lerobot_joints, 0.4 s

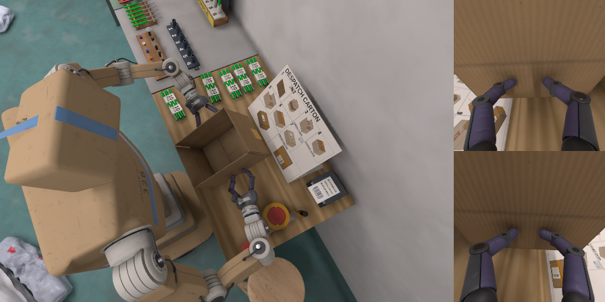R joints 16 28 -10 86 -70 9 69, 406 -123 150, 27 92 -28, 80 -5 60, 34, tips 0 -27 145, 0 24 145. L joints 31 33 -32 76 -62 21 70, 418 104 150, 15 -95 -28, -80 5 -59, 45, tips 0 31 146, 0 -31 146. Torso joints 534. Base. Camera 197 -317 1133, 20 29 -94, 87 -49 4
{"right_j1.pos": 16.4, "right_j2.pos": 28.0, "right_j3.pos": -10.3, "right_j4.pos": 86.4, "right_j5.pos": -69.6, "right_j6.pos": 9.0, "right_j7.pos": 69.2, "right_grip.pos": 27, "right_thumb_x.pos": 0.0, "right_thumb_y.pos": -26.7, "right_thumb_z.pos": 144.6, "right_index_x.pos": 0.0, "right_index_y.pos": 24.3, "right_index_z.pos": 144.5, "left_j1.pos": 30.9, "left_j2.pos": 32.8, "left_j3.pos": -32.3, "left_j4.pos": 76.4, "left_j5.pos": -62.4, "left_j6.pos": 21.0, "left_j7.pos": 70.3, "left_grip.pos": 36, "left_thumb_x.pos": 0.0, "left_thumb_y.pos": 30.7, "left_thumb_z.pos": 145.8, "left_index_x.pos": 0.0, "left_index_y.pos": -30.9, "left_index_z.pos": 146.5, "t1.pos": 534.5, "forward.pos": 0.0, "left.pos": 0.0, "turn_left.pos": 0.0}

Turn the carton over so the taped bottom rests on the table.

{"right_j1.pos": 29.3, "right_j2.pos": 29.1, "right_j3.pos": -27.5, "right_j4.pos": 65.7, "right_j5.pos": -70.9, "right_j6.pos": 17.7, "right_j7.pos": 83.1, "right_grip.pos": 34, "right_thumb_x.pos": 0.0, "right_thumb_y.pos": -29.8, "right_thumb_z.pos": 145.7, "right_index_x.pos": 0.0, "right_index_y.pos": 29.8, "right_index_z.pos": 146.0, "left_j1.pos": 43.3, "left_j2.pos": 25.1, "left_j3.pos": -43.8, "left_j4.pos": 49.4, "left_j5.pos": -71.7, "left_j6.pos": 27.1, "left_j7.pos": 77.6, "left_grip.pos": 36, "left_thumb_x.pos": 0.0, "left_thumb_y.pos": 31.0, "left_thumb_z.pos": 146.7, "left_index_x.pos": 0.0, "left_index_y.pos": -31.8, "left_index_z.pos": 147.0, "t1.pos": 534.9, "forward.pos": 0.0, "left.pos": 0.0, "turn_left.pos": 0.0}
